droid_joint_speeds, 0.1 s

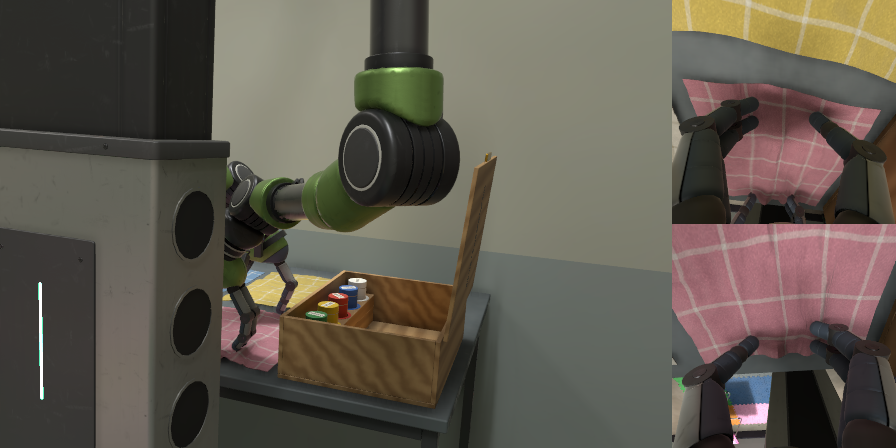R joints -54 -14 95 30 -52 126, 268 68 830, 0 -2 -100, 7 -100 2, 56, tips 0 -37 145, 12 36 146, -12 36 146. L joints -11 -4 86 39 -70 99, 456 88 830, -1 2 -100, 15 -99 -2, 56, tips 0 37 145, 12 -35 147, -12 -36 147. Torso joints 783. Base. Camera -559 -438 1200, 92 35 -18, 36 -93 5

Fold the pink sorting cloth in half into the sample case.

[0.00, 0.01, -0.03, 0.01, 0.02, -0.02, 0.56, 0.000, 0.000, 0.000, 0.000, 0.000, 0.000, 0.000, 0.000, 0.000, 0.01, 0.01, -0.05, 0.02, 0.05, 0.00, 0.55, 0.000, 0.000, 0.000, 0.000, 0.000, 0.000, 0.000, 0.000, 0.000, 0.000, 0.000, 0.000, 0.00]
